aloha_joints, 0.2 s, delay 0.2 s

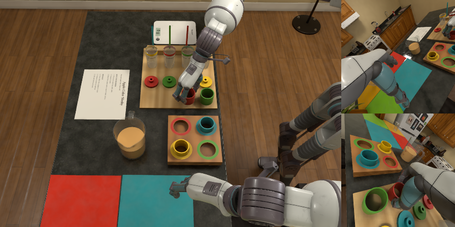R joints 87 28 -89 99 65 -53 25, 670 108 50, 1 0 -100, 62 79 1, 53, tips 21 21 153, 30 95 155, 6 95 154. L joints -5 99 19 90 110 -62 -18, 598 639 296, -1 -1 -100, -95 32 0, 119, tips 21 14 152, 30 -130 154, 6 -130 154. Torso joints 566. Base. Camera 660 901 1125, 6 -54 -84, -99 -12 1
[-0.079, 1.735, 0.334, 1.563, 1.925, -1.079, -0.311, 1.00, 0.021, 0.014, 0.152, 0.030, -0.130, 0.154, 0.006, -0.130, 0.154, 1.515, 0.485, -1.556, 1.726, 1.138, -0.918, 0.433, 0.45, 0.021, 0.021, 0.153, 0.030, 0.095, 0.155, 0.006, 0.095, 0.154, 0.566, 0.000, 0.000, 0.000]

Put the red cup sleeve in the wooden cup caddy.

[-0.079, 1.736, 0.334, 1.563, 1.925, -1.079, -0.311, 1.00, 0.021, 0.014, 0.152, 0.030, -0.130, 0.154, 0.006, -0.130, 0.154, 1.517, 0.485, -1.554, 1.726, 1.141, -0.920, 0.432, 0.32, 0.022, 0.032, 0.152, 0.030, 0.088, 0.154, 0.006, 0.091, 0.154, 0.566, 0.000, 0.000, 0.000]
